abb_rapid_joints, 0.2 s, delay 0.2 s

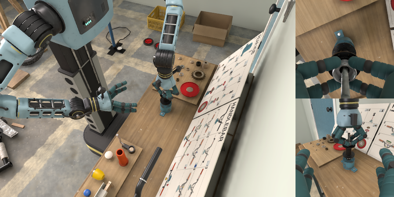R joints -39 65 -24 124 27 22 91, 320 -134 173, 63 76 -17, 77 -64 -1, 112, tips 19 -66 131, 19 66 131, -19 66 131, -19 -66 131. L joints 85 7 -116 82 -92 63 54, 440 -15 116, 2 0 -100, 92 -38 1, 9, tips 19 12 108, 19 -13 107, -19 -11 108, -19 11 107. Torso joints 821. Base. Camera 706 -572 905, -33 51 -80, 88 48 -7
T_ROB_R: MoveAbsJ [-38.5,64.8,-24.3,124.1,26.5,21.6,91.0], vmax, fine, tool0;
T_ROB_R: g_MoveTo 111.7;
T_ROB_R: Set_thumb [18.6,-66.0,131.1];
T_ROB_R: Set_index [18.6,65.9,131.1];
T_ROB_R: Set_middle [-18.6,65.9,131.1];
T_ROB_R: Set_ring [-18.6,-65.9,131.1];
T_ROB_L: MoveAbsJ [85.4,6.8,-115.8,81.9,-92.1,63.0,54.3], vmax, fine, tool0;
T_ROB_L: g_MoveTo 8.9;
T_ROB_L: Set_thumb [18.6,12.3,107.9];
T_ROB_L: Set_index [18.6,-12.7,107.3];
T_ROB_L: Set_middle [-18.6,-11.5,107.8];
T_ROB_L: Set_ring [-18.6,10.8,107.4];
Set_torso [820.6];
Set_base [0.0,0.0,0.0];

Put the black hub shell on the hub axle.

T_ROB_R: Set_thumb [18.6,-65.8,131.2];
T_ROB_R: Set_index [18.6,65.7,131.2];
T_ROB_R: Set_middle [-18.6,65.7,131.2];
T_ROB_R: Set_ring [-18.6,-65.7,131.2];
T_ROB_L: MoveAbsJ [84.3,6.3,-116.3,80.6,-92.7,62.3,54.1], vmax, fine, tool0;
T_ROB_L: g_MoveTo 0.0;
T_ROB_L: Set_thumb [18.6,4.0,101.9];
T_ROB_L: Set_index [18.6,-1.8,99.7];
T_ROB_L: Set_middle [-18.6,0.0,98.8];
T_ROB_L: Set_ring [-18.6,-0.4,98.9];
Set_base [0.0,-0.1,0.0];
